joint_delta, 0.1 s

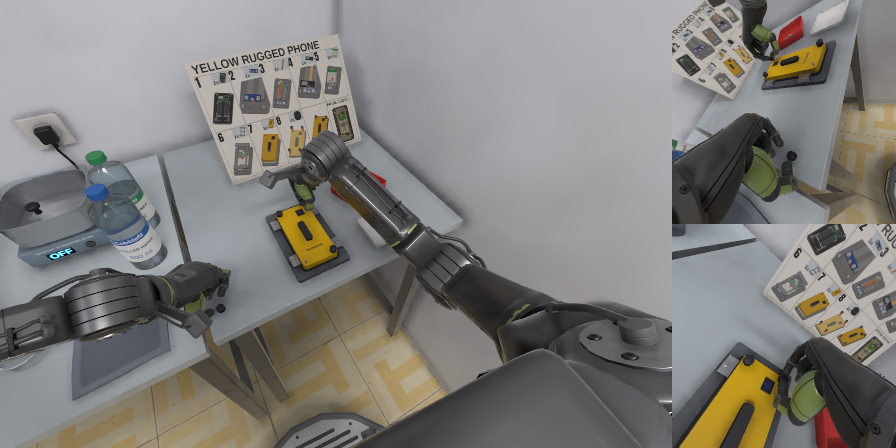R joints 41 18 -29 90 21 -86 22, 585 -154 35, -3 -1 -100, 99 10 -3, 3, tips 18 34 106, 18 58 108, 7 45 63, -10 42 56, -22 42 51. L joints 84 46 -107 124 43 -50 57, 409 80 19, -1 0 -100, -78 63 1, 13, tips 18 -27 107, 17 -67 108, 7 -43 74, -10 -40 66, -21 -39 60. Torso joints 361. Base. Head -23 49. Camera 94 -30 537, 60 -26 -75, -39 -92 0

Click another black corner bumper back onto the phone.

R495500498494498508499497t501505498i501494496m500500500r500499500l500500500 L500499500498501501499501t500499500i500500500m500500500r500500500l500500500 B500500500
